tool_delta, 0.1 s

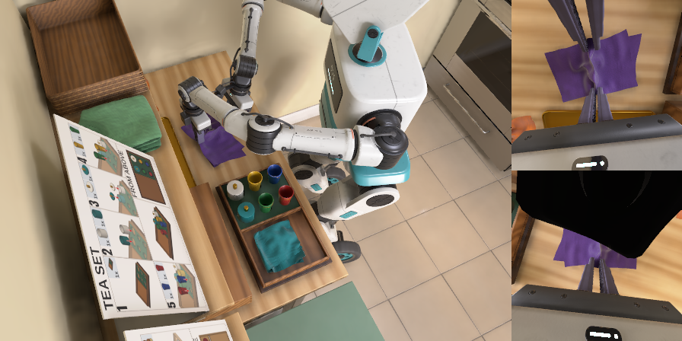R -74 1182 853, -26 95 -17, -54 0 84, 12. L -166 1186 798, 0 100 1, 53 0 -85, 6. Base. Camera 1230, 2 87 49, 100 -3 0

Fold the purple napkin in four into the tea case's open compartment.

R500500500500500500534 L500500500500500500499 B500500500
